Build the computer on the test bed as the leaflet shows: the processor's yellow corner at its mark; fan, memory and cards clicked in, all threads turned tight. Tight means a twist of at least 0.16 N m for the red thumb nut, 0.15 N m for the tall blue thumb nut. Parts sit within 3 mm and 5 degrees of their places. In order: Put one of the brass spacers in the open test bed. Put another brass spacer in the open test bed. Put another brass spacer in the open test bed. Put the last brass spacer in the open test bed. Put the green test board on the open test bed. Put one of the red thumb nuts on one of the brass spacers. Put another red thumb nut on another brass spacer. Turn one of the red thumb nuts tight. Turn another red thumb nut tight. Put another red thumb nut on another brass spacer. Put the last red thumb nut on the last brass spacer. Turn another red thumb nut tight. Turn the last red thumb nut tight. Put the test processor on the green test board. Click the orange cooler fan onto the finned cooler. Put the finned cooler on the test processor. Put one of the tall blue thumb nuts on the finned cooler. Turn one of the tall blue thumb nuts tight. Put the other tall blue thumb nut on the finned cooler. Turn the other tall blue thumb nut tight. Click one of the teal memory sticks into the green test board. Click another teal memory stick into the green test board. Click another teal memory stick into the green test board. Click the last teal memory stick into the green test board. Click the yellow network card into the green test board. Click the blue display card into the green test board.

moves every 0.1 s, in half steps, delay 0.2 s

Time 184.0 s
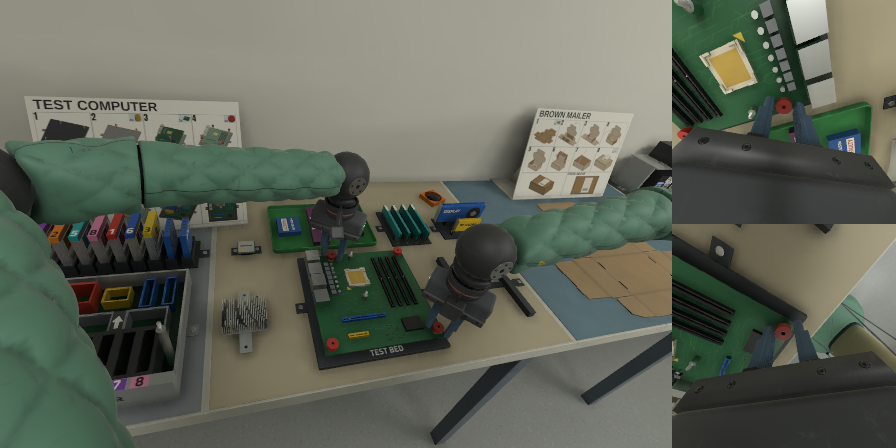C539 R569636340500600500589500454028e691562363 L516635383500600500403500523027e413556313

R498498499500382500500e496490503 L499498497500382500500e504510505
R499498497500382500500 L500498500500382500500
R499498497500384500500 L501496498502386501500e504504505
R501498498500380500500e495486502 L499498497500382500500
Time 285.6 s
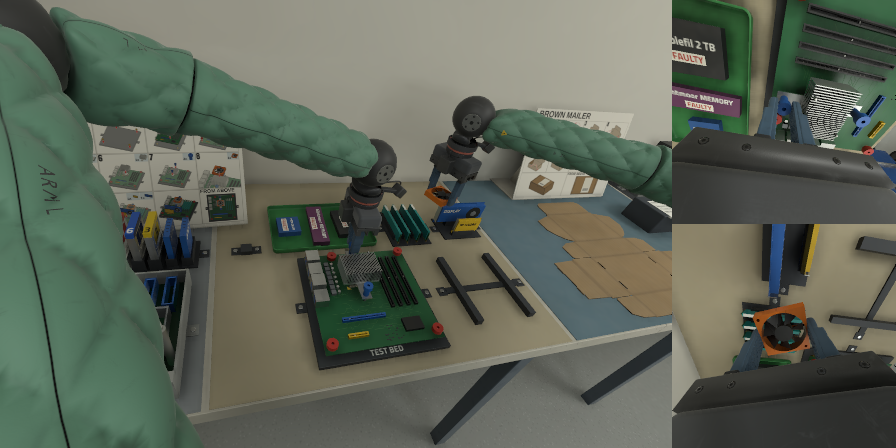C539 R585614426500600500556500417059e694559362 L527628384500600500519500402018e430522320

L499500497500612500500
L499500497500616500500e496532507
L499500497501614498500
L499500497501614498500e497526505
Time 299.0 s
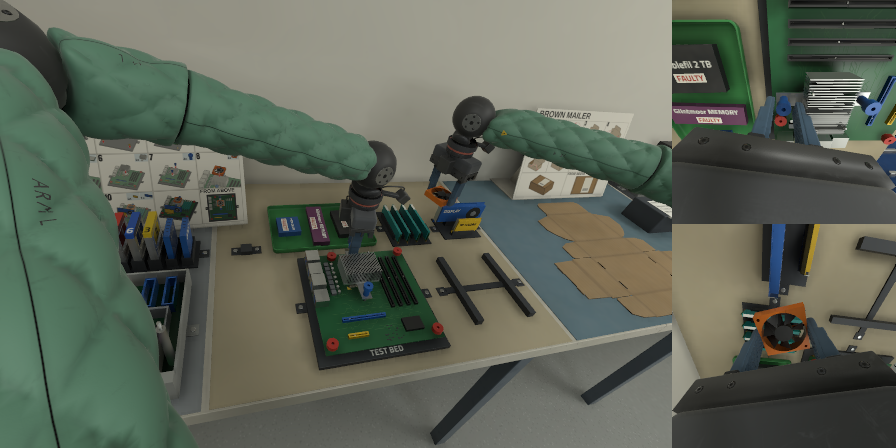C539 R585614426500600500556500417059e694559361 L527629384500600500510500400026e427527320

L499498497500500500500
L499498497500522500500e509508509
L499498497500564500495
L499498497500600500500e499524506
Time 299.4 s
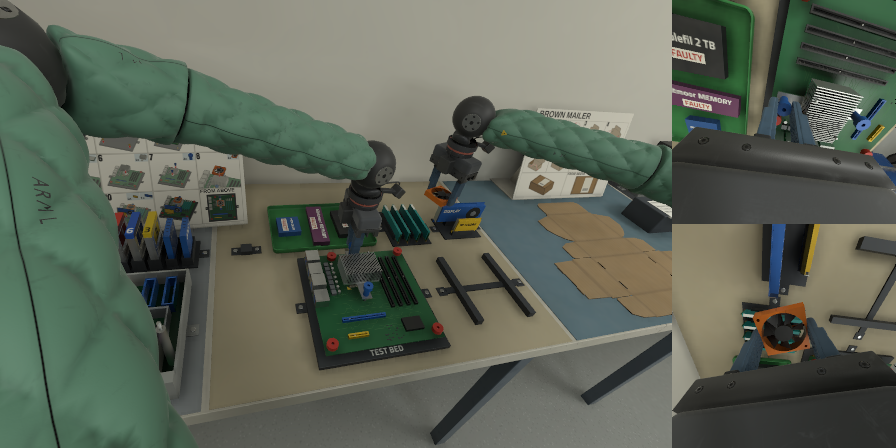C539 R585614426500600500556500417059e694559362 L527628384500600500523500403018e427526320

L499498497500612500500
L499498497500614500500e498532508
L499496497500614500500e498530508
L499496497500614500500e499526506
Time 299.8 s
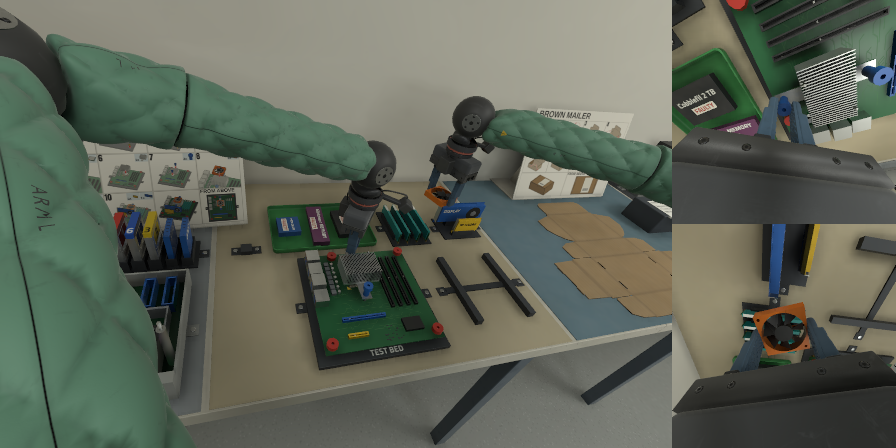C539 R585614426500600500556500417059e694559362 L527629384500600500456500410017e427529320

L499496497500614500500e499526506
L499496497500614500500e501526507
L499496497500614500500e501524507
L499496497498616499500
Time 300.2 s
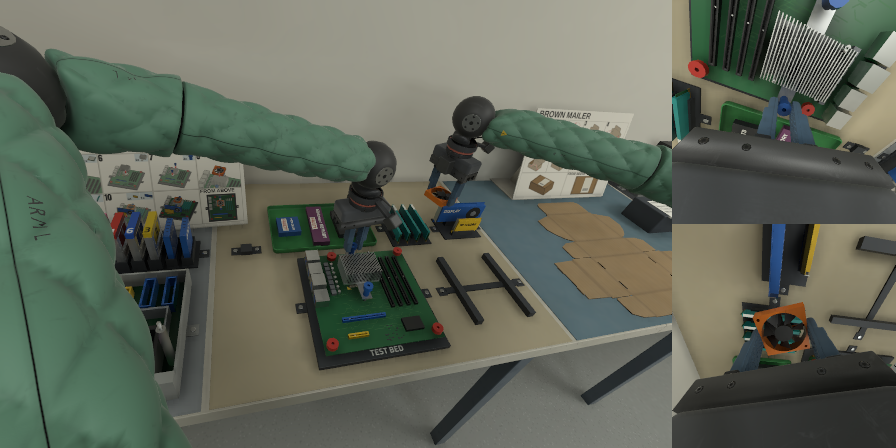C539 R585614426500600500556500417059e694559361 L527629384500600500404500471017e425532320

L499496497498616499500e501526507
L499496497500614500500e502520505
L499496497501614498500e503520506
L499496497501616498500
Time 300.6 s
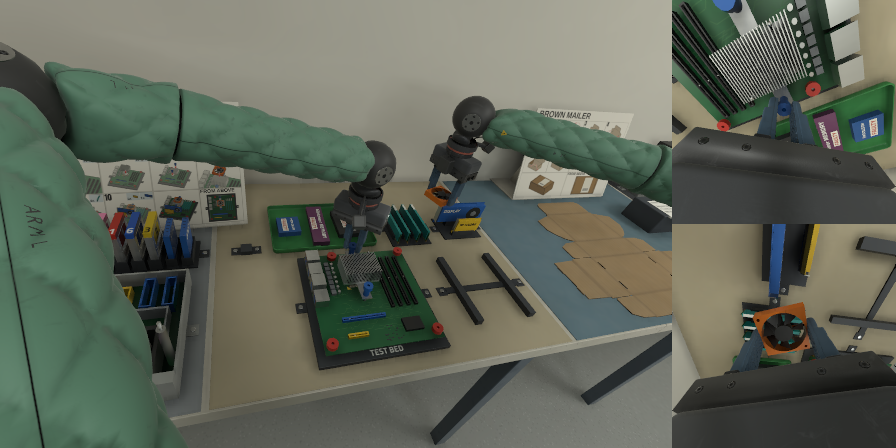C539 R585614426500600500556500417059e694559361 L527629384500600500413500550017e424536320

L499496497500614500500e502518505
L499496497500612500500
L499496497500616500500e503518506
L499496497500614500500
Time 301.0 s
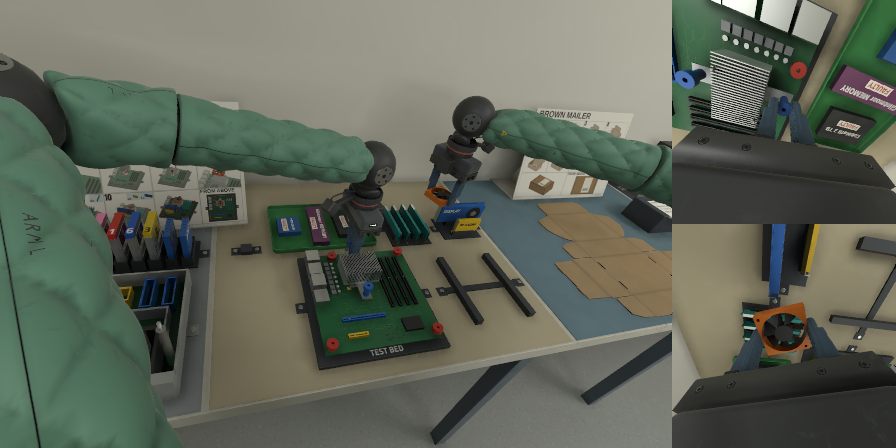C539 R585614426500600500556500417059e694559361 L527629384500600500477500597017e423538320

L499496497500614500500e503518506
L499496497500614500500
L499496497500616500500e505518507
L499496497500614500500e505518507
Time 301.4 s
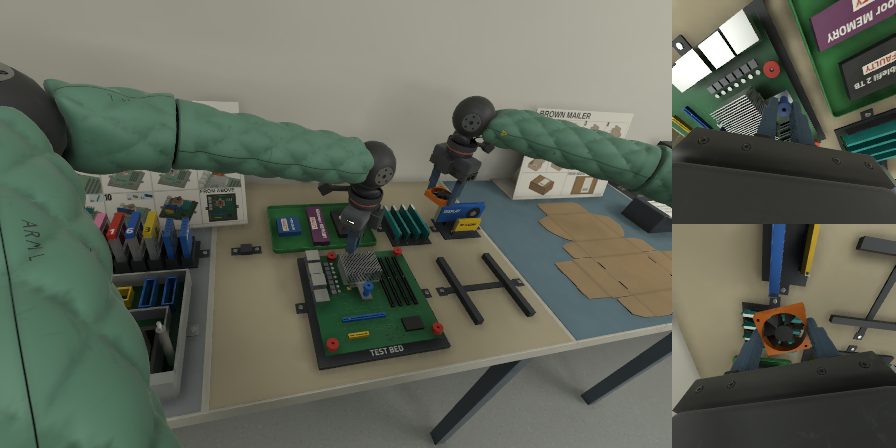C539 R585614426500600500556500417059e694559361 L527629384500600500555500583017e423540320

L499496497500616500500e505516507
L499496497498614499500e505518507
L499496497498614499500
L499496497500614500500e503514504
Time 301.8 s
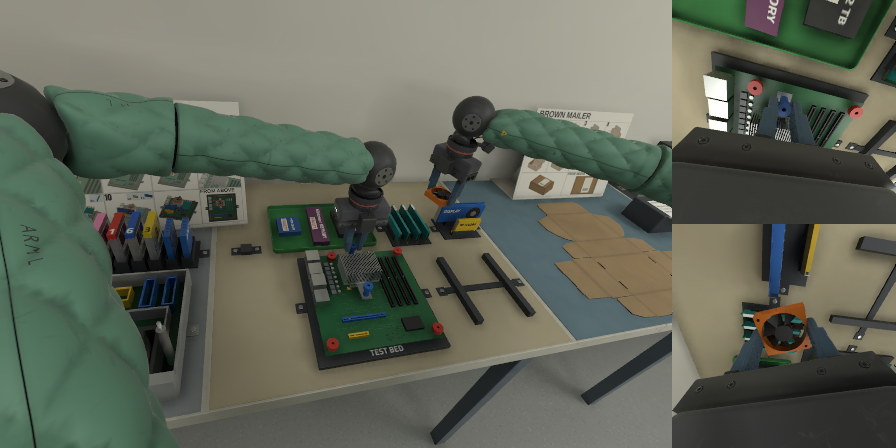C539 R585614426500600500556500417059e694559361 L527629384500600500599500516017e422542320

L499496497501612498500
L499496497501610498500e503512504
L499496497500578500500
L499496497500536500500
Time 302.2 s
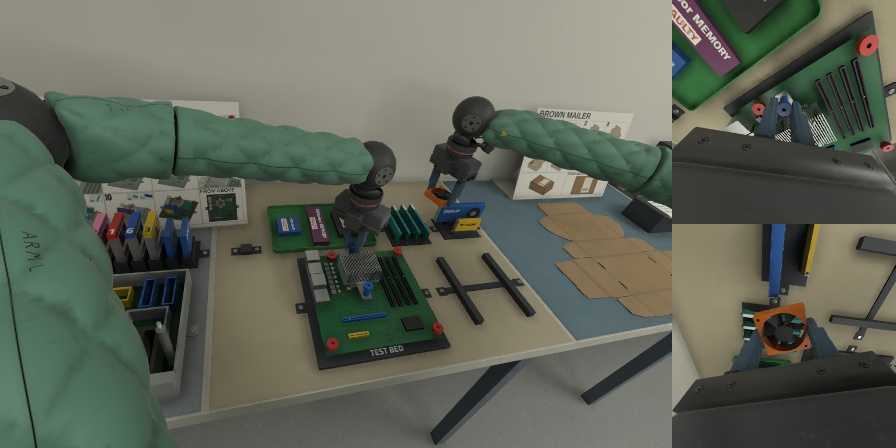C539 R585614426500600500556500417059e694560361 L527629384500600500580500440017e422544320

hold
hold
L499496497500454500510
L499496497500408500508e504504505
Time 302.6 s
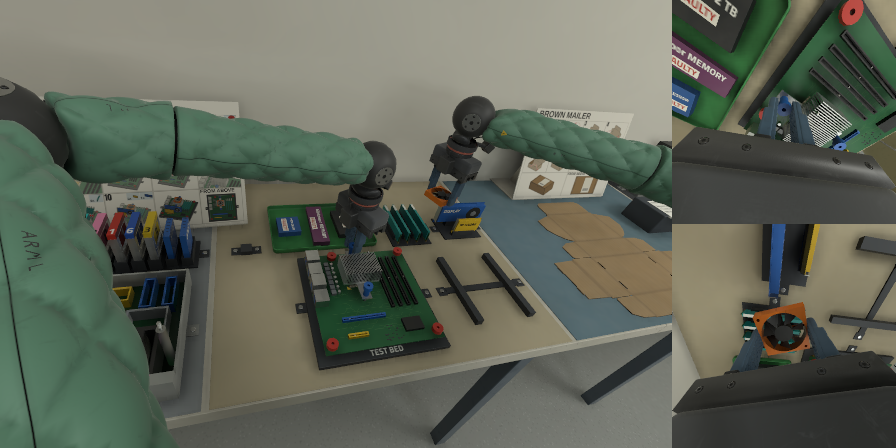C539 R585614426500600500556500417059e694559361 L527629384500600500562500422017e422544320

L499496497500386500500
L499496497500388500500e506500506
L497498496500386500500
L496498498500386500500e508500506
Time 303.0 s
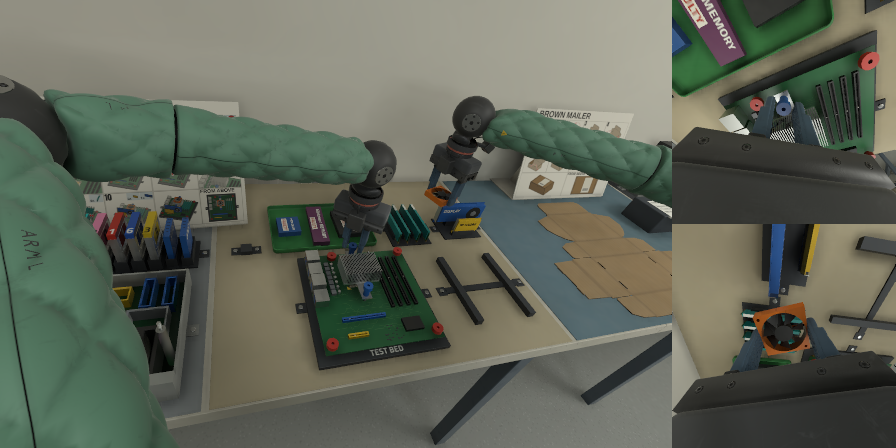C539 R585614426500600500556500417059e694559361 L527628384500600500596500472025e422543320

L499498497500386500500
L501496498500386500500e510498507
L499496497500386500500
L498496499500386500500e508498506
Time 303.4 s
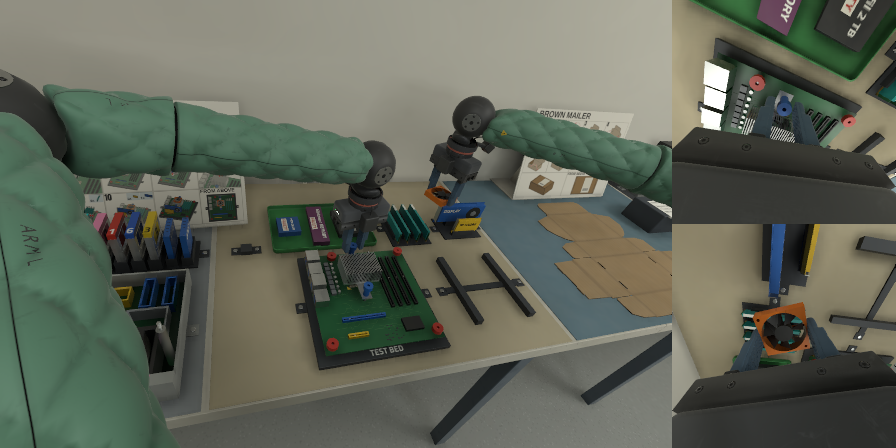C539 R585614426500600500556500417059e694559361 L527628384500600500586500551025e422542320

L499498497500384500500
L499496497502384501500e510496507
L497498496500386500500
L498496499500388500500e511498508
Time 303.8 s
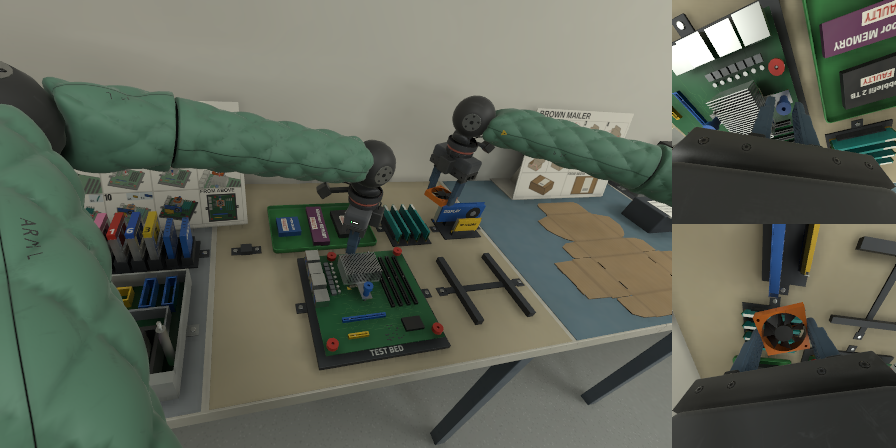C539 R585614426500600500556500417059e694559361 L527628384500600500521500598025e423540320

L498498499500386500500
L501496498500386500500e513496509
L499498497500386500500
L499496497500384500500e511490506
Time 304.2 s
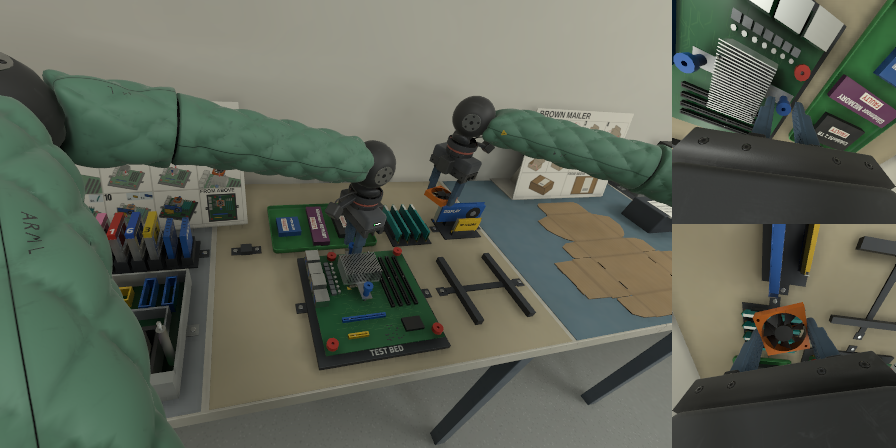C539 R585614426500600500556500417059e694559361 L527628384500600500444500583025e423538320

L497498496500386500500
L499496497500386500500e513496509
L499498497500384500500
L499496497500384500500e513496509
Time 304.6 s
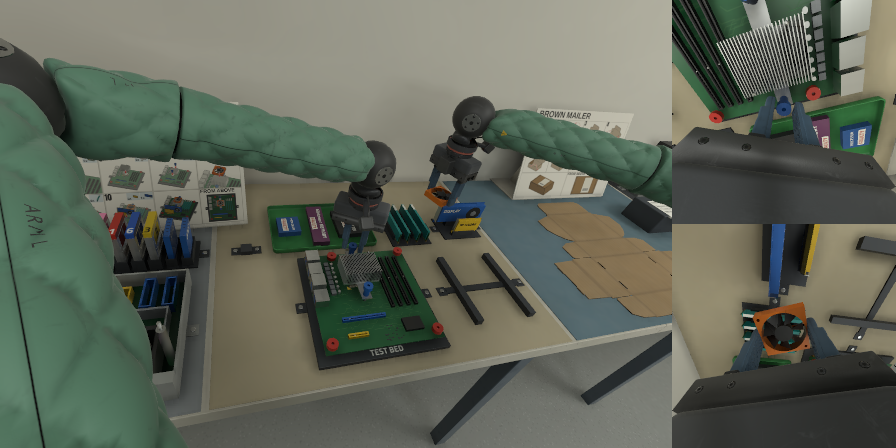C539 R585614426500600500556500417059e694559362 L527629384500600500401500516025e424535320

L499498497500386500500e512492507
L498496499500386500500
L499498497500386500500e510498507
L497496496500384500500e511490506
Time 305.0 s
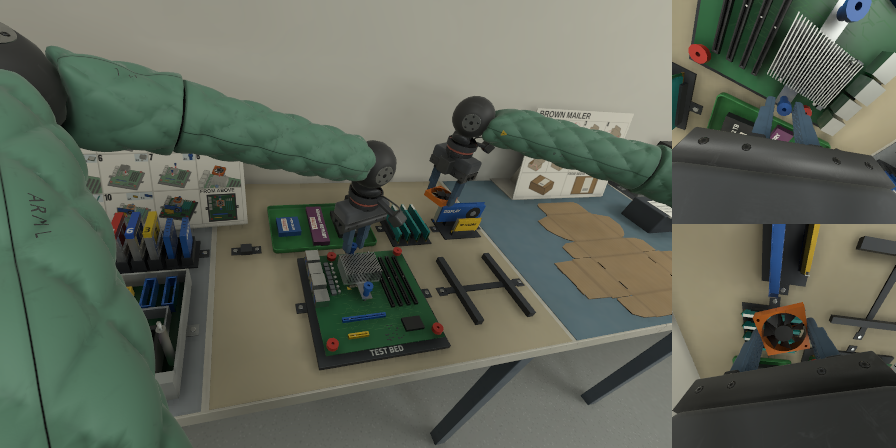C539 R585614426500600500556500417059e694559362 L527628384500600500421500439025e426532320

L499496497502384501500
L499496497502386501500e512492507
L499498497500406500489
L498498499500446500500
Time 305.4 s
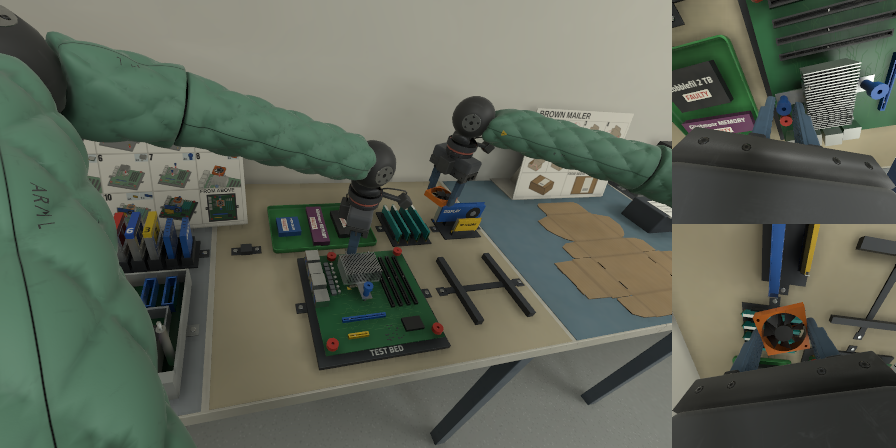C539 R585614426500600500556500417059e694559362 L527628384500600500490500400025e427528320

hold
L499496497
hold
hold
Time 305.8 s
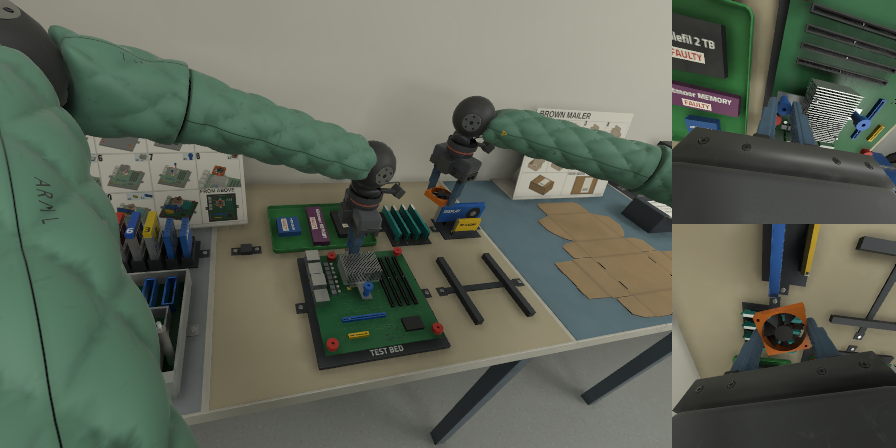C539 R585614426500600500556500417059e694559362 L527629384500600500524500403018e428527320

L499496497501522498494
L499496497501564498500e501520507
L499496497500598500500
L499496497500612500500e501524507
L499496497500614500500
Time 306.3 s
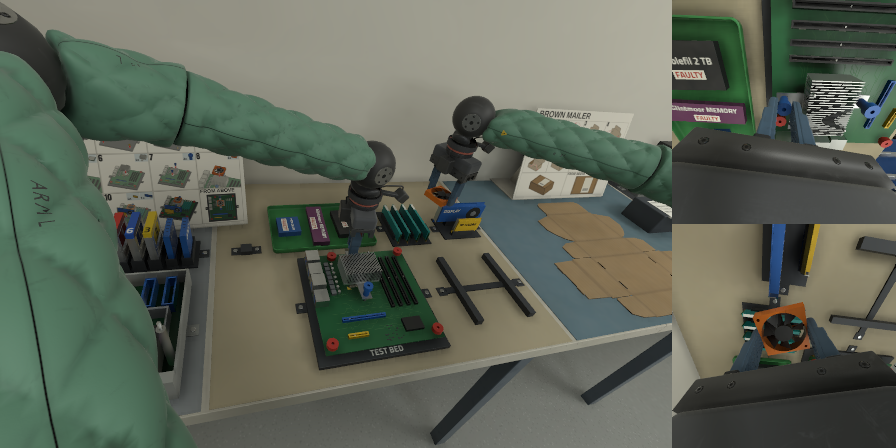C539 R585614426500600500556500417059e694559361 L527629384500600500495500400018e427528320

L499496497500614500500e499526506
L499496497500616500500
L499496497500612500500e501524507
L499496497500614500500
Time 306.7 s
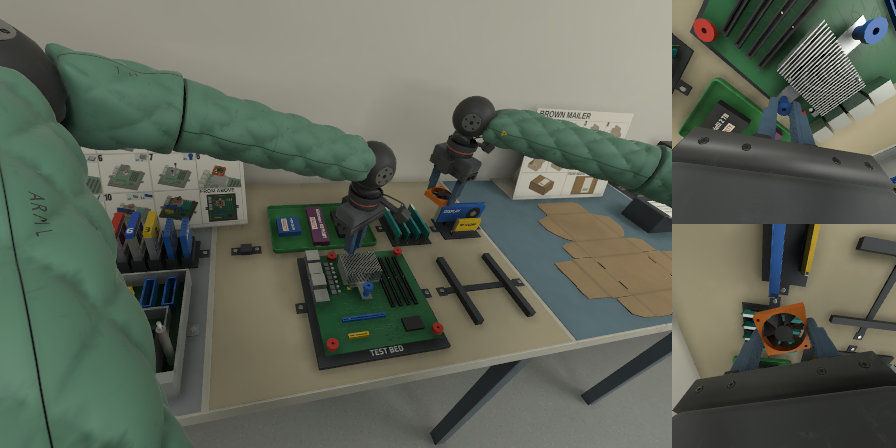C539 R585614426500600500556500417059e694559361 L527629384500600500423500436017e426531320

L499496497500616500500e502526508
L499496497498614499500e502524508
L499496497498614499500
L499496497500612500500e500520504
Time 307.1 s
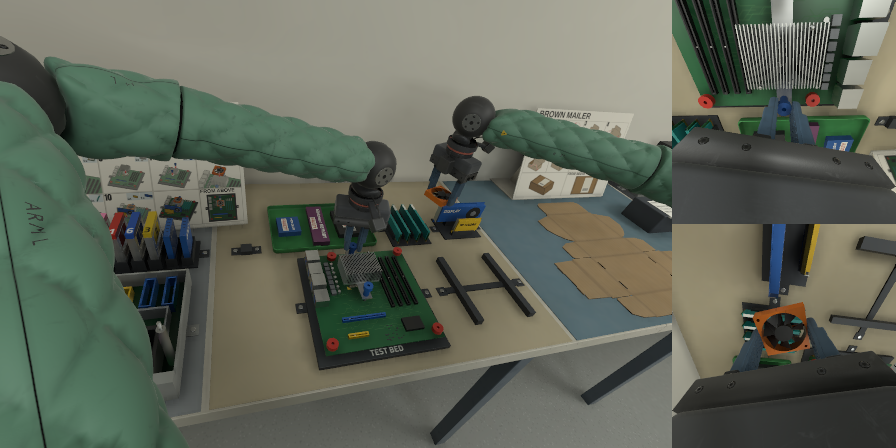C539 R585614426500600500556500417059e694559361 L527629384500600500401500512017e424534320

L499496497500614500500
L499496497500614500500e500518504
L499496497500614500500
L499496497500614500500e502518505
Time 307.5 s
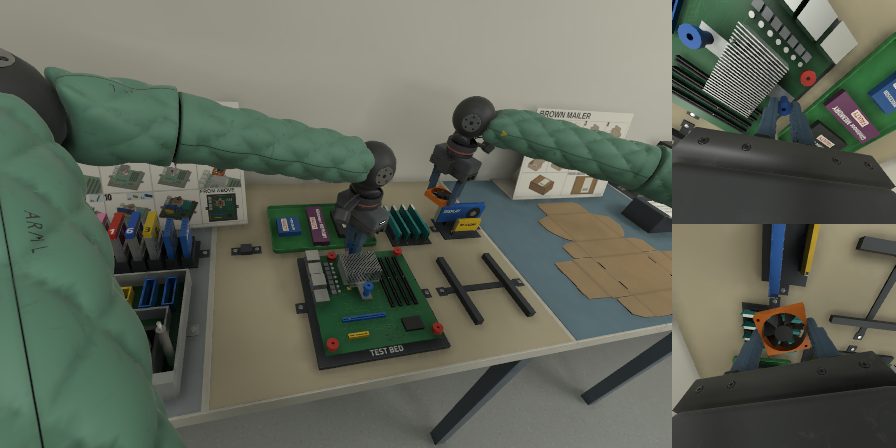C539 R585614426500600500556500417059e694559361 L527629384500600500441500581017e424537320

L499496497500614500500
L499496497500614500500e502518505
L499496497498616499500
L499496497498616499500e503516506
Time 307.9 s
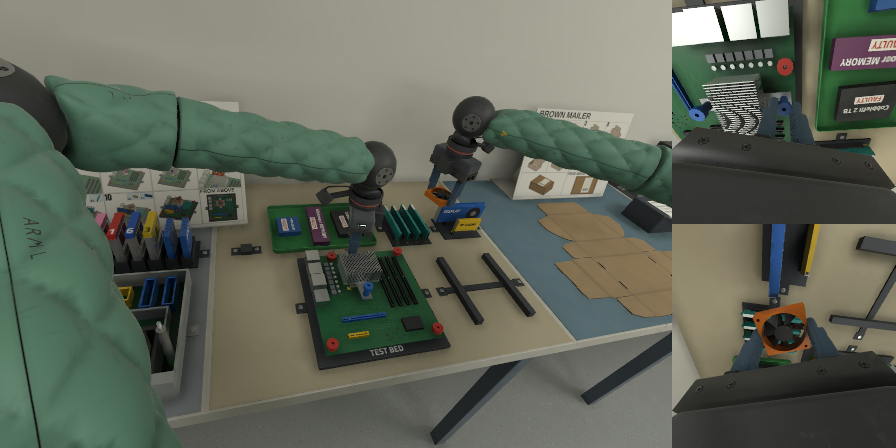C539 R585614426500600500556500417059e694559361 L527629384500600500517500599017e423539320

L499496497500616500500
L499496497501614498500e501512503
L499496497501612498500
L499496497500612500500
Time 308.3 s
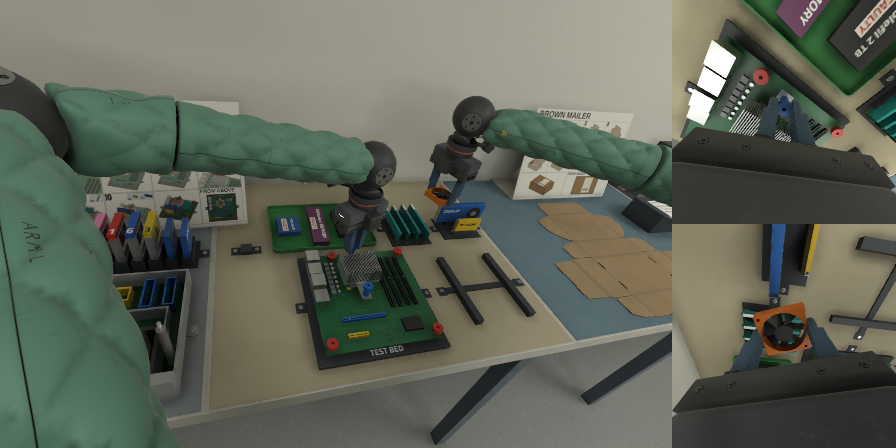C539 R585614426500600500556500417059e694559361 L527629384500600500584500554017e423541320

L499496497500616500500e503518506
L499496497500614500500
L499496497500616500500e503516506
L499496497500612500500e503512504
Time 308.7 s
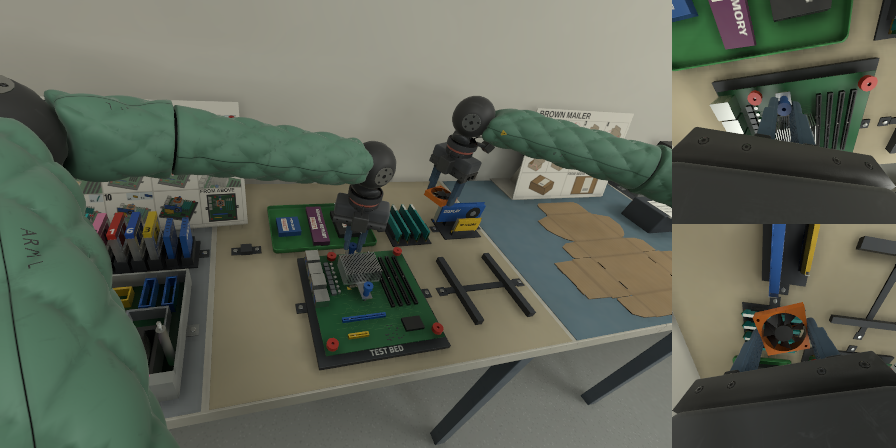C539 R585614426500600500556500417059e694559361 L527629384500600500597500476017e422543320

L499496497500580500500
hold
L499496497500506500500
hold
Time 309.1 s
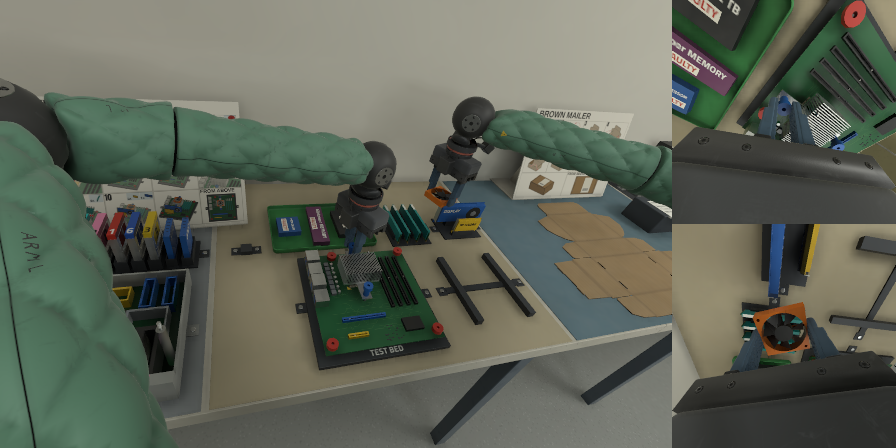C539 R585614426500600500556500417059e694560361 L527629384500600500563500422017e422544320

L499496497500498500510
L499496497500462500508
L499496497500418500500e504502505
L498496499500392500500
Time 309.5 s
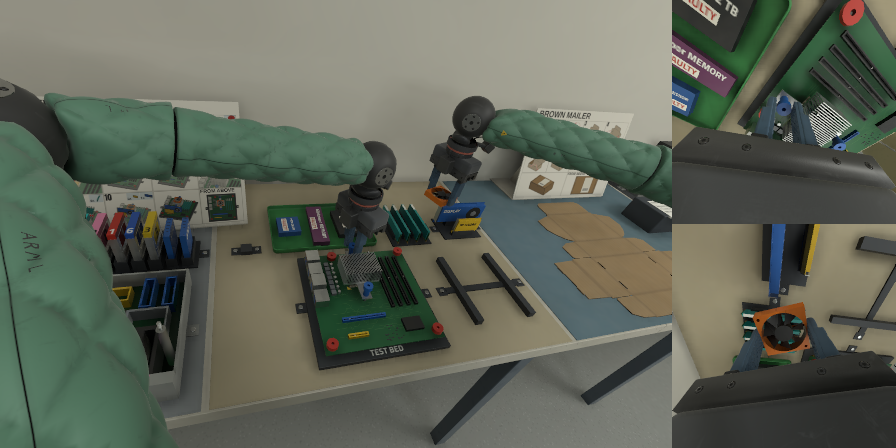C539 R585614426500600500556500417059e694559361 L527629384500600500564500424027e422544320

L498496499500384500500e504498505
L497498496500382500500
L497498496500382500500e506500506
L499498497500382500500
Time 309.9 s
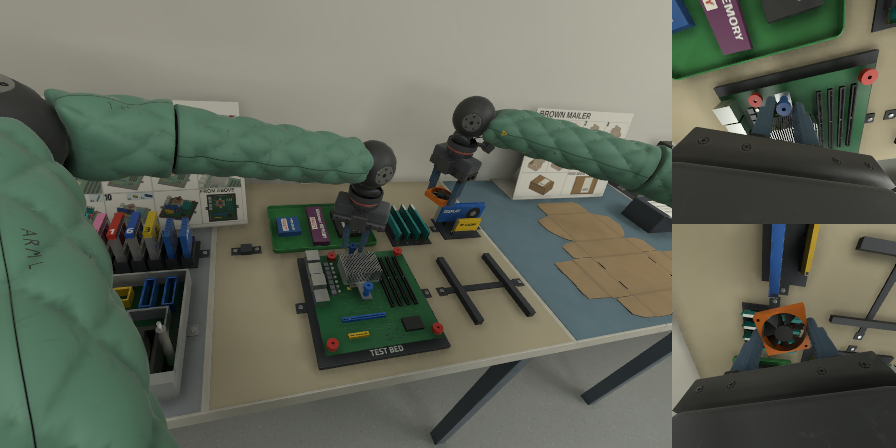C539 R585614426500600500556500417059e694559361 L527628384500600500599500489025e422543320

L499496497500384500500e510500507
L499496497500382500500
L499496497500384500500e510498507
L499496497500384500500
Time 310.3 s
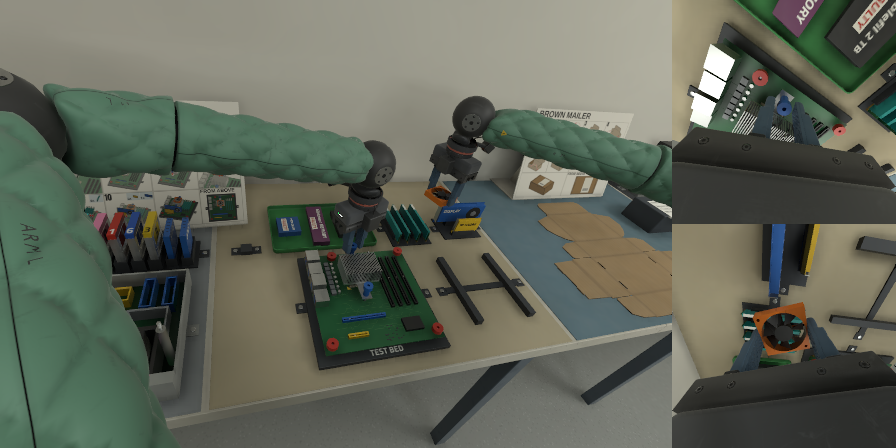C539 R585614426500600500556500417059e694559361 L527628384500600500574500567025e422541320

L499496497502384501500e511496508
L499498497500384500500e511498508
L498496499500384500500
L498498499500384500500e511500508
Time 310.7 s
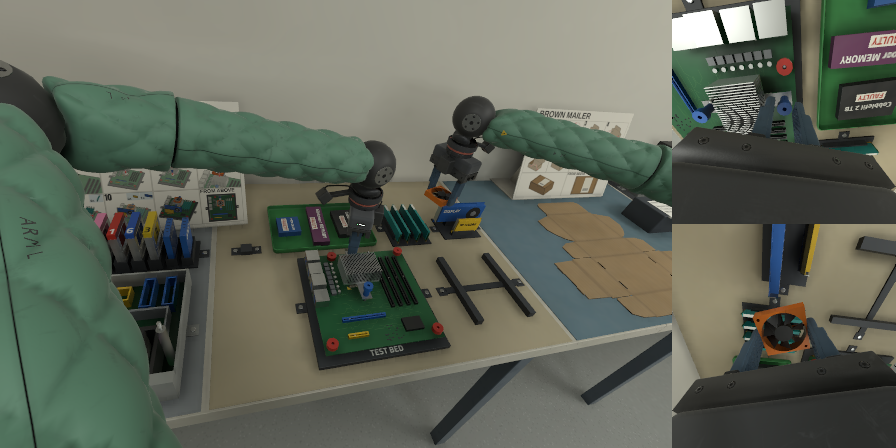C539 R585614426500600500556500417059e694559361 L527628384500600500500500600025e423539320

L499498497500384500500
L499496497500384500500e511492506
L499496497500382500500
L499496497500384500500e513496509
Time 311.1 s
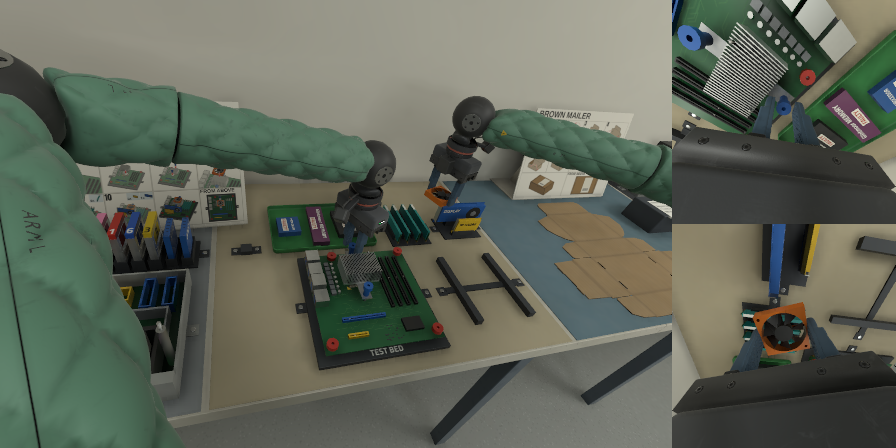C539 R585614426500600500556500417059e694559362 L527628384500600500426500567025e424537320

L499498497500386500500
L499498497500384500500e511496508
L499498497500388500484
L498496499500422500500
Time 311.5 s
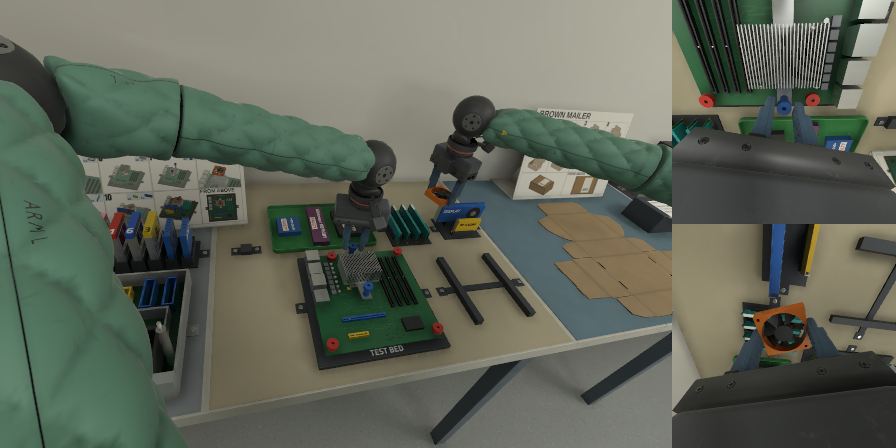C539 R585614426500600500556500417059e694559361 L527628384500600500400500490025e424534320

L497496496500466500500
L499498497
L499498497500502500500e508502506
L499498497500538500500e505510507
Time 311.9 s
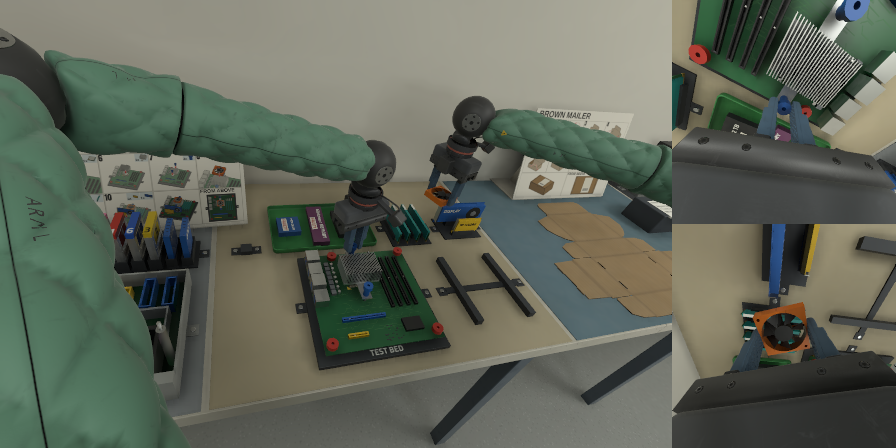C539 R585614426500600500556500417059e694559362 L527628384500600500415500447018e425533320

L499498497500580500500
L499498497501608498500e501526507
L499498497501614498500
L499498497500616500500e500520504
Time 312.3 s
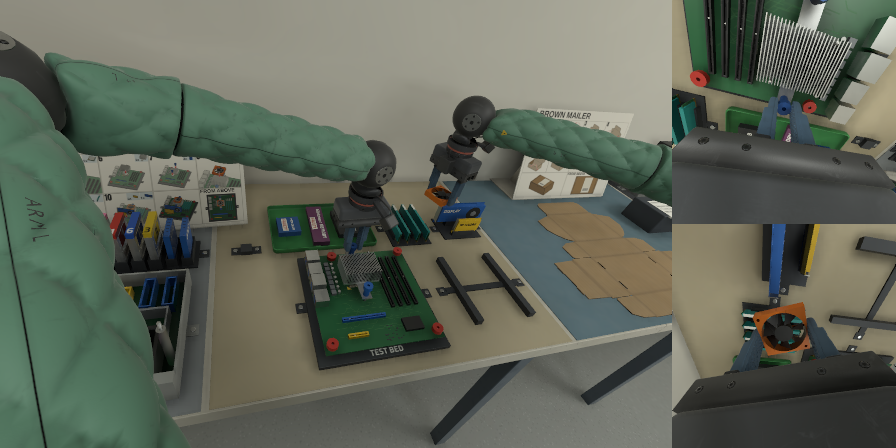C539 R585614426500600500556500417059e694559362 L527628384500600500402500480018e425533320

L499498497500612500500
L499498497500616500500e502520505
L499498497500616500500
L499496497500614500500e502518505
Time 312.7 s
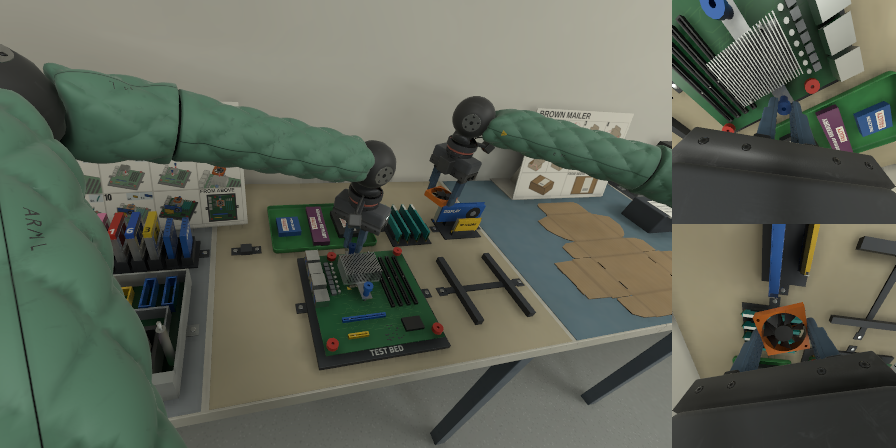C539 R585614426500600500556500417059e694559361 L527628384500600500419500558018e424536320

L499496497500604500500
L499496497500594500500e502516505
L499496497500588500500
L499496497500586500500e503516506
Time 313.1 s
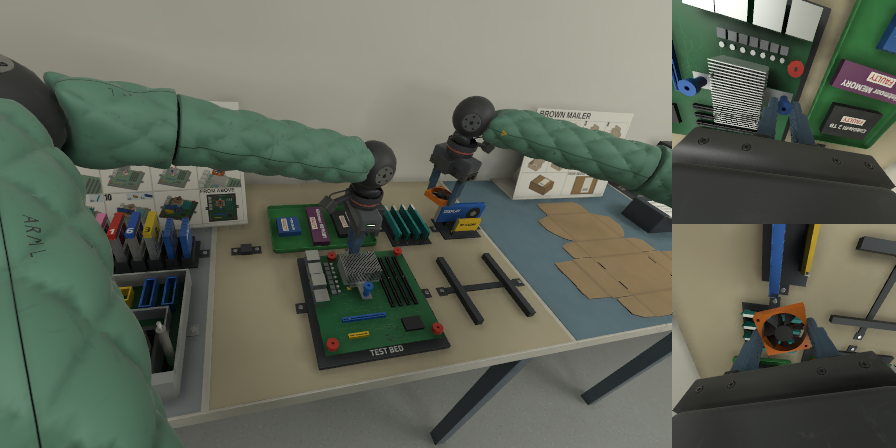C539 R585614426500600500556500417059e694559361 L527628384500600500483500599018e423538320

L499496497500588500500
L499496497500586500500e505518507
L499496497498586499500e505518507
L499496497498586499500
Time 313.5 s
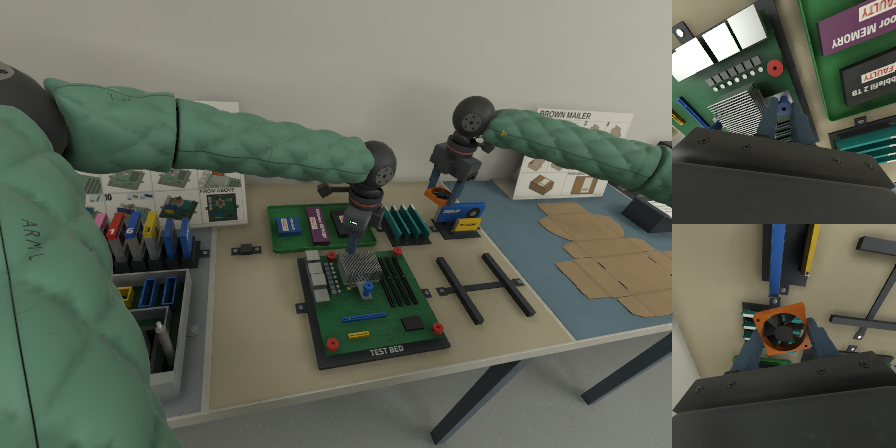C539 R585614426500600500556500417059e694559361 L527628384500600500544500590018e423540320

L499496497500588500500e505516507
L499496497501586498500
L499496497501566498500e504510505
L499496497500472500500
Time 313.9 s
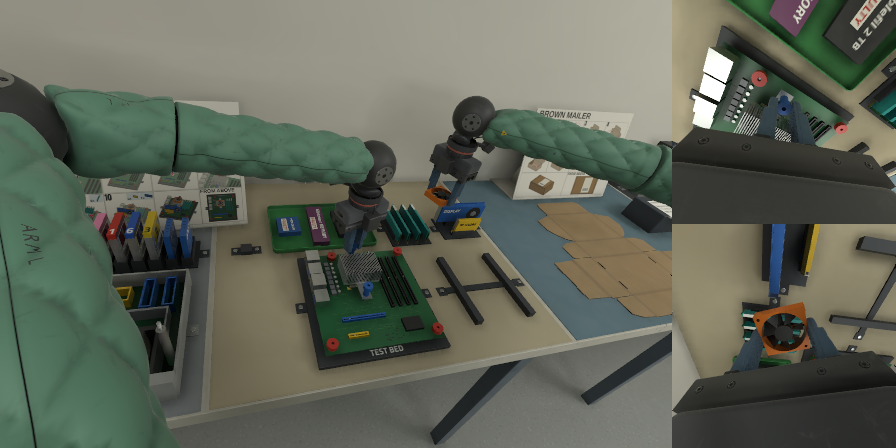C539 R585614426500600500556500417059e694559361 L527628384500600500587500548018e422542320

hold
hold
hold
hold
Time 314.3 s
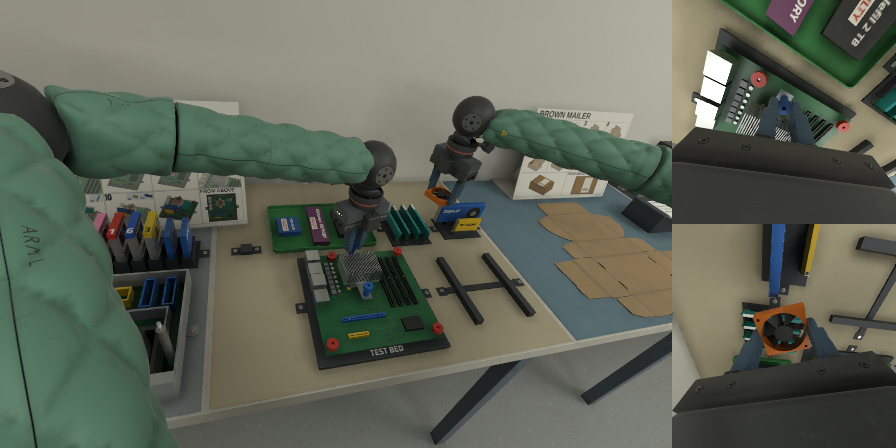C539 R585614426500600500556500417059e694559361 L527628384500600500585500552017e422542320

L498498499500510500500
L498498499500522500500
L499498497500530500500
L499498497500530500500
L499498497500522500500
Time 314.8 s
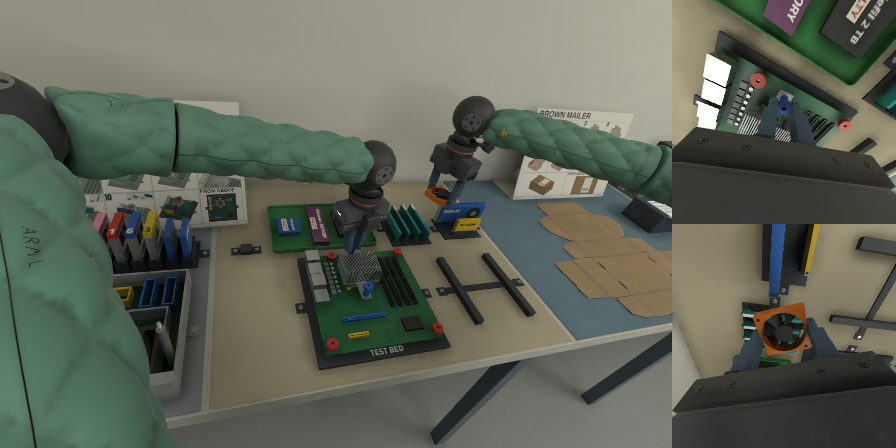C539 R585614426500600500556500417059e694559361 L527628384500600500588500547017e422542320

hold
hold
hold
hold
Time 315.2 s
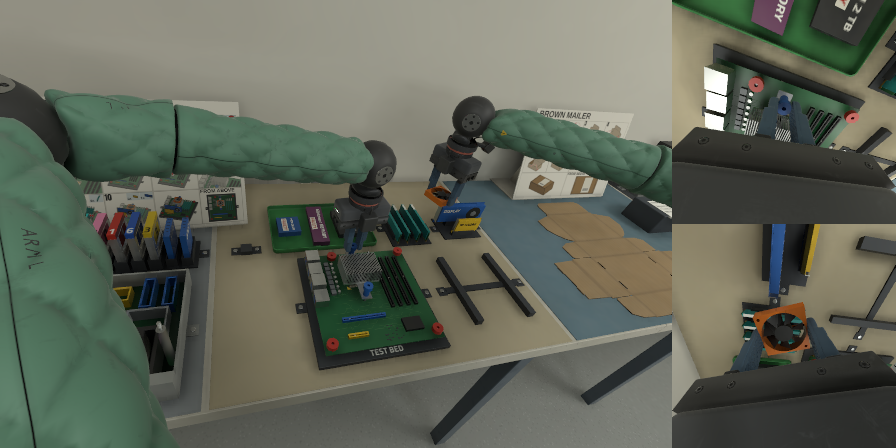C539 R585614426500600500556500417059e694559362 L527628384500600500594500535017e422543320

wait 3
L500498496500502500510
L500498496500502500509
L499498497
Le506500506
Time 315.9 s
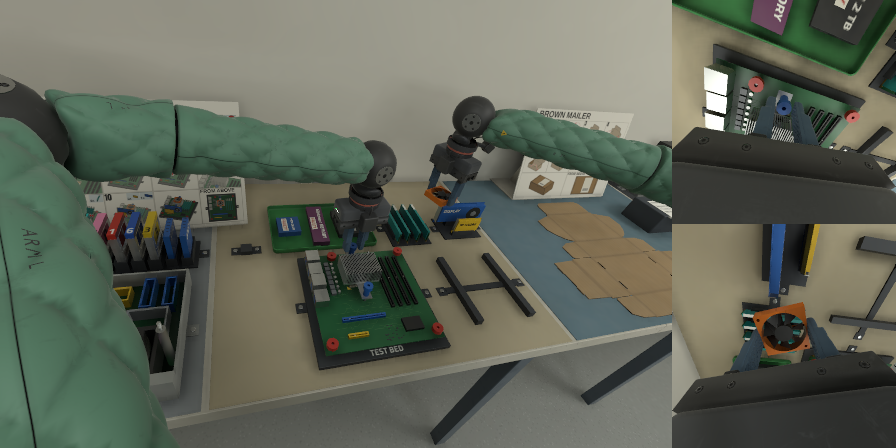C539 R585614426500600500556500417059e694559361 L527628384500600500594501534027e422543320

hold
hold
L497488496
L494470494
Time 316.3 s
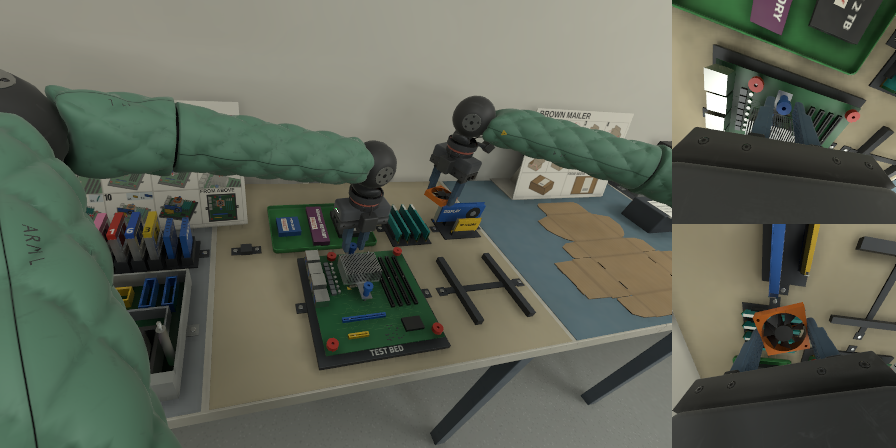C539 R585614426500600500556500417059e694559361 L527629384500600500594501534026e422542320

R490496488500502500500 L472456485
R476496473500504500500 L438452467
R451498451500508500500 L408452451e429488433
R428500427500512500500 L392458443e418486416
